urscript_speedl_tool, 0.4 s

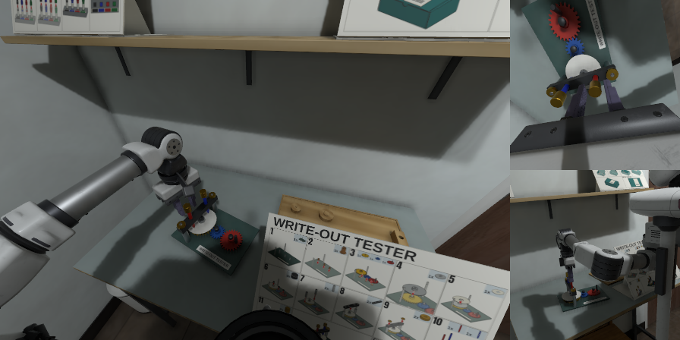R -208 423 347, 0 100 0, -58 0 -82, 32. Base. Camera 1474, 0 63 78, 100 0 0

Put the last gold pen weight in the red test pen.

speedl(in_tool([-0.002, 0.001, -0.032, 0.00, 0.00, 0.00]), a=5)
rq_move(180)
set_base([0.000, 0.000, 0.000])
